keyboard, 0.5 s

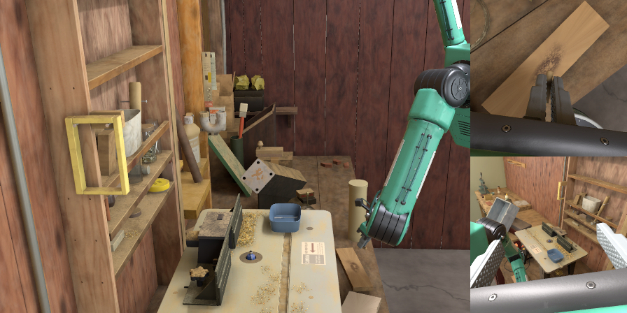R 629 58 1905, -64 9 -76, -76 -22 62, 110. L 421 939 1695, -30 88 37, 79 1 61, 7. Camera 1069, -1 32 95, 100 5 0

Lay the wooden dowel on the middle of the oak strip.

L> a11 f38 w14 x7
